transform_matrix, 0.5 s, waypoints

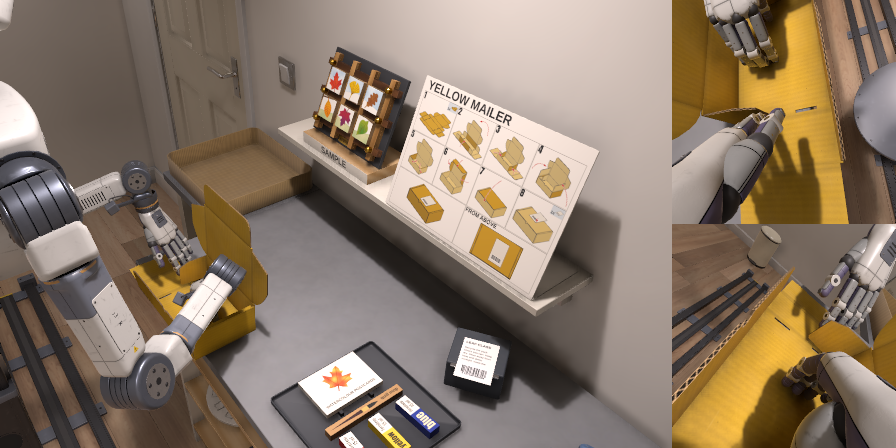R 369 -42 836, 1 1 -100, 0 100 1, 80, tips 15 -1 124, 21 95 125, 4 94 125, -13 95 121, -28 95 107. L 345 210 880, -21 35 -91, -40 82 40, 29, tips 55 -104 74, 27 -143 97, 4 -153 102, -17 -145 98, -40 -123 85. Base. Camera -53 -1118 1899, 49 65 -58, 79 -61 -1
right matrix: -1.000 0.004 0.011 0.369 0.004 1.000 0.010 -0.042 -0.011 0.010 -1.000 0.836; gripper: 0.080; thumb: 0.015 -0.001 0.124; index: 0.021 0.095 0.125; middle: 0.004 0.094 0.125; ring: -0.013 0.095 0.121; little: -0.028 0.095 0.107
left matrix: -0.894 -0.396 -0.210 0.345 -0.446 0.825 0.347 0.210 0.035 0.404 -0.914 0.880; gripper: 0.029; thumb: 0.055 -0.104 0.074; index: 0.027 -0.143 0.097; middle: 0.004 -0.153 0.102; ring: -0.017 -0.145 0.098; little: -0.040 -0.123 0.085
base: 0.000 0.000 0.000

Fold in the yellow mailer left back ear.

right matrix: -1.000 0.002 0.000 0.369 0.002 1.000 -0.001 -0.044 0.000 -0.001 -1.000 0.824; gripper: 0.079; thumb: 0.013 0.005 0.125; index: 0.021 0.094 0.125; middle: 0.002 0.102 0.126; little: -0.028 0.096 0.107
left matrix: -0.683 -0.681 -0.264 0.326 -0.731 0.636 0.247 0.140 0.000 0.362 -0.932 0.872; gripper: 0.030; thumb: 0.056 -0.104 0.074; index: 0.028 -0.143 0.097; ring: -0.018 -0.144 0.098; little: -0.040 -0.124 0.084
